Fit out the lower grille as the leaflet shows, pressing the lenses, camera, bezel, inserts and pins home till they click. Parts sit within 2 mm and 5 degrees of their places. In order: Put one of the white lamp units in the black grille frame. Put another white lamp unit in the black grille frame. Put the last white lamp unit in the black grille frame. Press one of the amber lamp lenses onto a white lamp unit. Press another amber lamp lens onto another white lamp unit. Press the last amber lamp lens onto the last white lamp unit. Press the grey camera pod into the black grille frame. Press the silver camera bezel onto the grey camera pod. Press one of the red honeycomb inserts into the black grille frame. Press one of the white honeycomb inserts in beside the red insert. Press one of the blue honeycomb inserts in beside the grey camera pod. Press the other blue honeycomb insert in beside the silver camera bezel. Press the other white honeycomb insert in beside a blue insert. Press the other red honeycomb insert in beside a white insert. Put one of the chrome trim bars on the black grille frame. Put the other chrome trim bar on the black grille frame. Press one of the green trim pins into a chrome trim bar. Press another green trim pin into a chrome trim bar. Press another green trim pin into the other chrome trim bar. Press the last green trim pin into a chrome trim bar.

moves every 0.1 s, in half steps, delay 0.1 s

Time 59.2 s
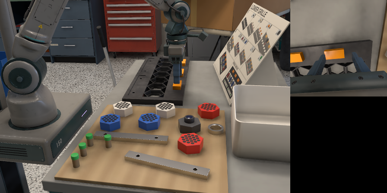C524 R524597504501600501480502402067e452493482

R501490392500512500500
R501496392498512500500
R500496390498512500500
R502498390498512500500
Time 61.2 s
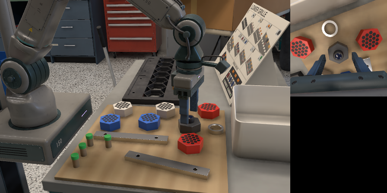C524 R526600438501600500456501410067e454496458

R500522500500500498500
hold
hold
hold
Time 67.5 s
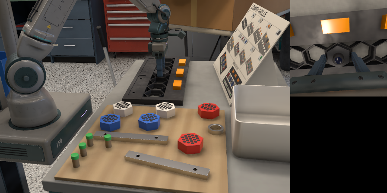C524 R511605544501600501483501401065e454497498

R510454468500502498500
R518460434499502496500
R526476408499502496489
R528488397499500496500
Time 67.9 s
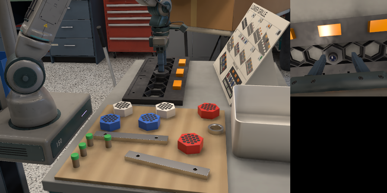C524 R513597537503600501482501402065e450493494

R530498395497500494500
R528500395
R528500397499502496500
R528500397499502496500
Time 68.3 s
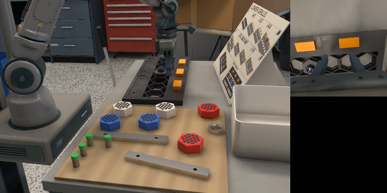C524 R519596516506600500482501402054e448491486

R528500395497502494500
R530498395
R530498397499502496500
R528500395499502494500
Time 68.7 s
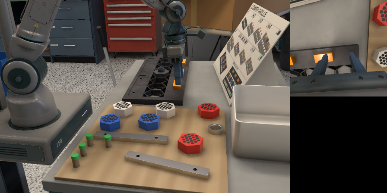C524 R526596494509600499481500402054e448490478

R528500395
R528500397497500494500
R530500397
R528500397497502494500
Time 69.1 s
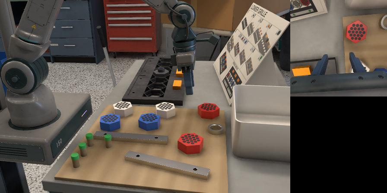C524 R532596472513599498480501402054e450492471

R528500395499502494500
R528500397
R529502399499500496500e518520452
R528508406497502494500e518522454
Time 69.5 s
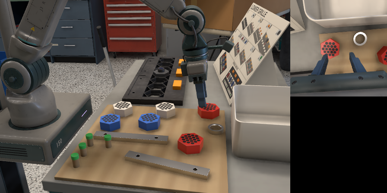C524 R538595450516599497480501402054e453495463

R521514425
R512522455
R505522481
R501512494
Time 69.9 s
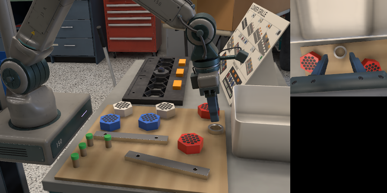C524 R543599435518598496479500402054e457499455

hold
hold
hold
R500510500500500498500
R500520500
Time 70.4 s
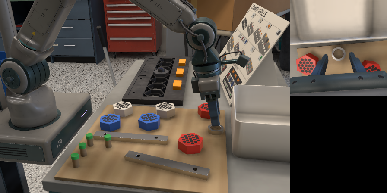C524 R543600434518598496479500402054e458500454

R500526500
R500524500
R500522500
R500520500502500500500
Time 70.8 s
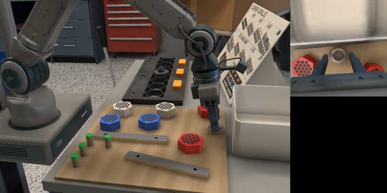C524 R543605434519598496479500402054e460501454

R500514500
hold
hold
R500500500500500498460
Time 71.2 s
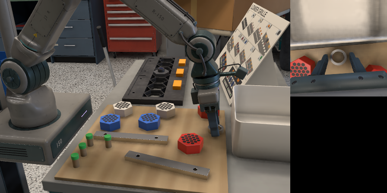C524 R543608434519598497479501402054e461502453

R500500500500500500460
R500500500500500500460
R500500500500500500490
R498500500500500500490
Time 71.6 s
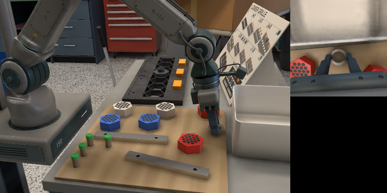C524 R543608434519598497479501402040e461502453

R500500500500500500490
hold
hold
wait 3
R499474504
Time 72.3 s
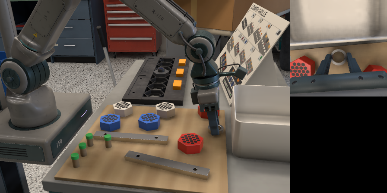C524 R543608434519598497479501402040e461502453

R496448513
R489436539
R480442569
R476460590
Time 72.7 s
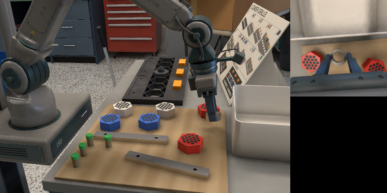C524 R542598439520598497479501402041e456498456

R472480601
R470494605
R471496607
R471498607
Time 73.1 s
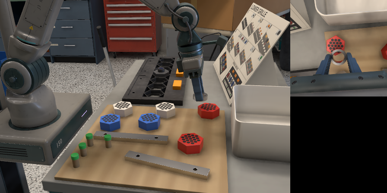C524 R535594461519598496479501402040e449492466

R470498605
R470498605
R470498605
R472498605
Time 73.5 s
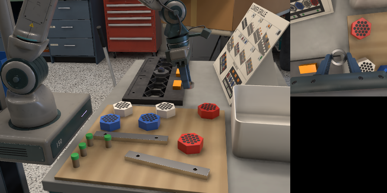C524 R529593483519598496479500402040e445489475

R470498605
R470496605
R471496607
R470498605
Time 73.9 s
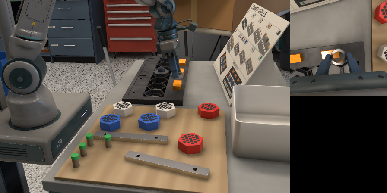C524 R522593505519598496479500402040e442488482

R470498605500500502500
R470498605
R473498607
R471504601
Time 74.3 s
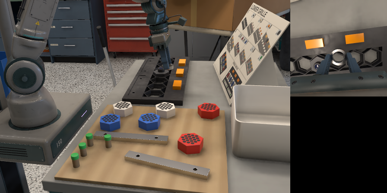C524 R516592527519598496479500402040e441488489

R476508590
R483518564
R490524534
R496518511
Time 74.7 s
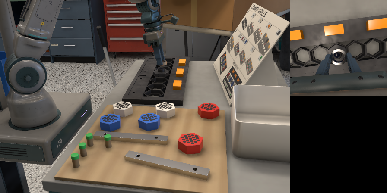C524 R511595544518598496479500402040e443491497

R498506502
hold
hold
R500504500500500498500
R500510498501500496500
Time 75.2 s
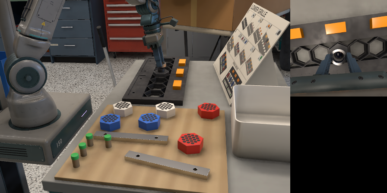C524 R511597545519598496479500402040e444492498

R498518498
R500522498
R502524500
R502524500
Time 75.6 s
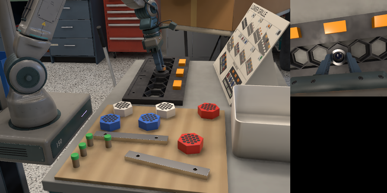C524 R511601544520598497479501402040e444492499

R500526500
R498528500
R498530500
R498528500
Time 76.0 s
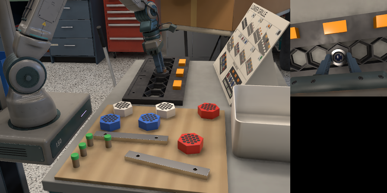C524 R511602544522598497479501402040e446493500

R498512500
R498498500
R498494500
hold
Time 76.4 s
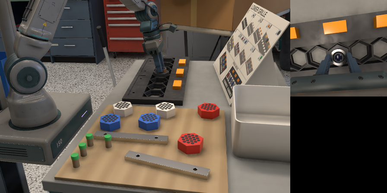C524 R511602544521598497479501402040e445493500

hold
R498494500500500500511
hold
hold
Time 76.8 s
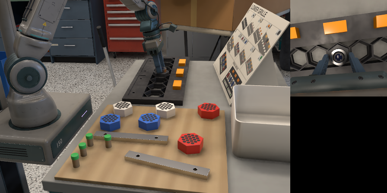C524 R511602545521598497479501402051e445493500

hold
R503492493
R507474481500502502500
R515466457501502504500
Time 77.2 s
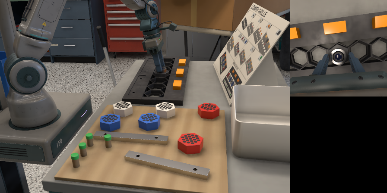C524 R511600544520598497479501402051e445492499

R524474429501504506500
R532488409501504506517
R535494402501504506500
R535496400501504508500
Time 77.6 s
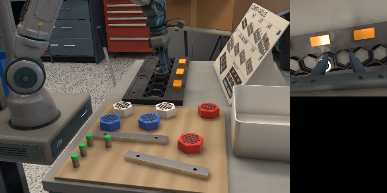C524 R517595528517599497476501403067e444490492

R535498402501504508500
R535500402501504506500
R535498402501504506500
R535496400501504506500
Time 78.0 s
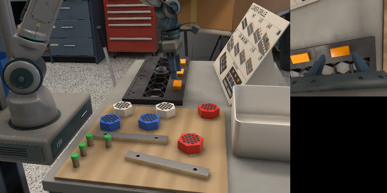C524 R524595508512599498473501404068e447491485

R535498400501504506500
R535498402501504506500
R535498402501504506500
R535498400501504506500
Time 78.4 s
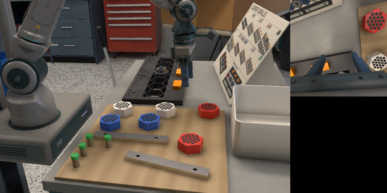C524 R532594487507600499471501404068e452493477

R535498402501504506500
R534502406501504508500e535526455
R533506411501504506500
R525514426501502504500
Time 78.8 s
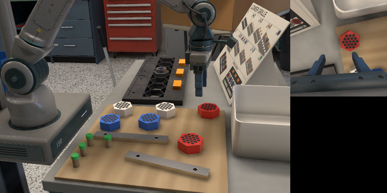C524 R540594467502600500468500405068e458497469

R515522457500502502500
R507522482
R503512495
hold
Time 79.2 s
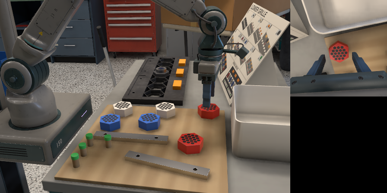C524 R543598458500600500467500406068e463502464

hold
R500512500
R500524498
R498530498
R498526500
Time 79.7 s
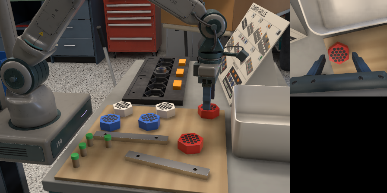C524 R543601458500600500467500406068e464502463

R500516500
R500508500
hold
R500500500
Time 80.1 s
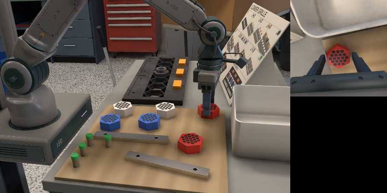C524 R543605458500600500467500406068e466504463

R500500500500500500460
R500500500500500500460
R500500500500500500460
R500500500500500500490
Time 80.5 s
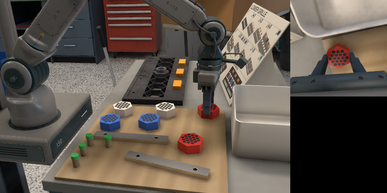C524 R543605458500600500467500406053e466504463

R500500500500500500490
R500500500500500500490
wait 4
R499474504
R498448513500498500500
R493436540
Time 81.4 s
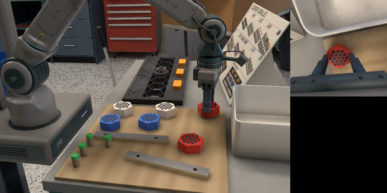C524 R543601459500600500467500406053e465503463

R490442569500496500500
R487462594
R482482603500496500500
R483496607500496500500
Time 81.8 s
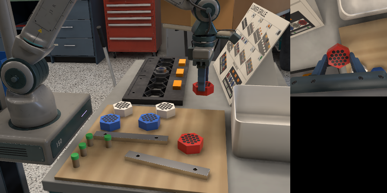C524 R540591474501600500469500405053e460498469

R483498607500496502500
R483500609502496502500
R481500609502496500500
R481500607500496500500
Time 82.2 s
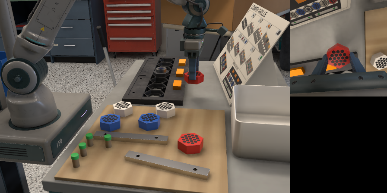C524 R536591497500600500472500404053e458497478

R483498607500496500500
R483500607
R483500607500496500500
R483500609500496500500
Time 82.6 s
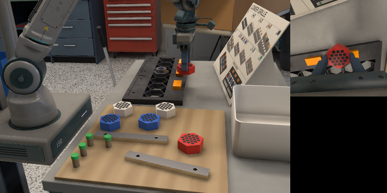C524 R532591519500600500474500403053e458497486

R483500609500496500500
R483500607502496500500
R483500607502496500500
R483500607500496500500
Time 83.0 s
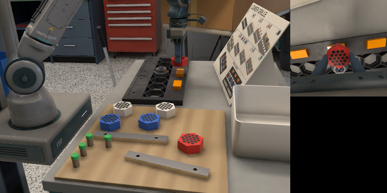C524 R528591542500600500477500403053e459500496

R481500607
R481500609500496500500
R481500609
R483502607500496500500
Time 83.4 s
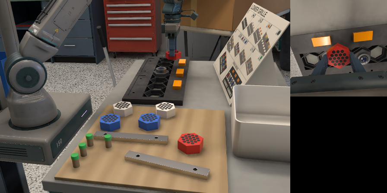C524 R524591565499600500480500402053e461506508

R482504605502496498500
R483516599502496498500
R485528586500496500500
R492538554
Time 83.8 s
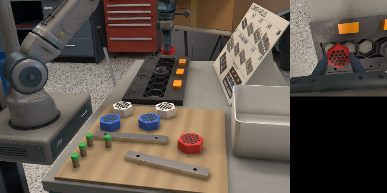C524 R520593587500600500482500402053e463515521

R496538523
R499522504
hold
hold
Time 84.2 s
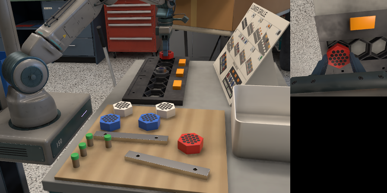C524 R519600592500600500483500401053e464521526

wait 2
R500506498
R500512498
R500518498
R500522498500500498500
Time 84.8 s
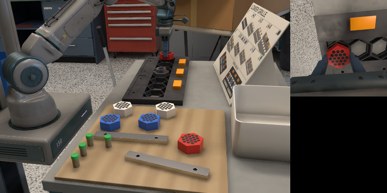C524 R519601592500600500483500401053e464521526

R500524498
R500524500
R500528500
R500536500
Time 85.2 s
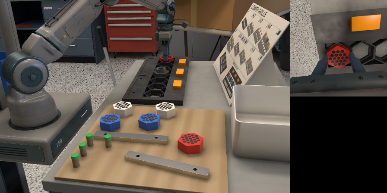C524 R519605591501600500483500402053e465522527

R500538500
R500532498
R500516498e507504495
R500500498
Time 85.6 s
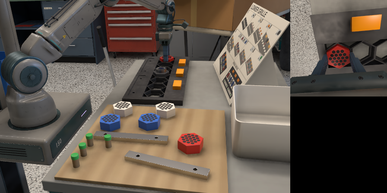C524 R519605591501600500483500402053e465522527

R500496498
hold
hold
R498496500500500502512
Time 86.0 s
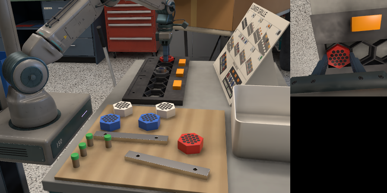C524 R519605591501600500483500402053e465522526

hold
hold
hold
R499488494
R496464487
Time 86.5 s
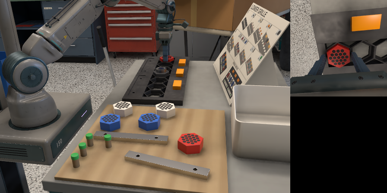C524 R519605592500600500483500402065e466522526

R487452462500502500500
R477458429
R469474406500502500503
R465486397500504500500
